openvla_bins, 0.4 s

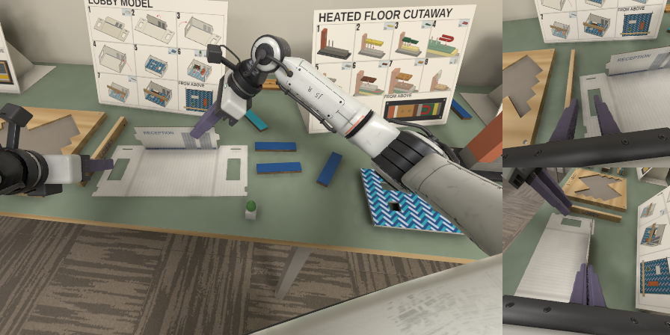R -137 -90 571, -67 46 58, 0 -78 62, 1. L -356 -8 530, 0 -7 100, 100 0 0, 34. Base. Camera 453, 0 -63 -78

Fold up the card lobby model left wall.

128 128 128 128 128 128 0 127 140 143 128 128 128 68 128 128 128
